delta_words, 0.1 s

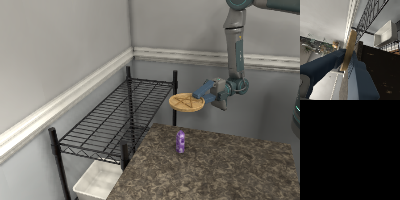R 166 477 934, -84 1 -55, 1 100 -1, 9. Camera 526, -1 45 89, 100 3 0

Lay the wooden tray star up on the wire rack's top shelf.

R left 22 down 3 away 40 cw 10 close 8
